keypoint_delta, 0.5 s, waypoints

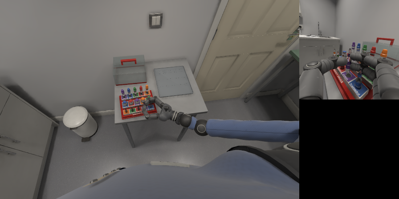R -36 740 434, -91 0 40, 40 -3 91, 6, tips 0 -16 159, 15 11 160, -15 14 161. Base. Head -8 57. Camera 1676, 0 84 54, 100 0 0

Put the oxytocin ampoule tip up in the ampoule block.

R500504500502501505497501495t500503498i500499499m500498499 B500500500 E500499
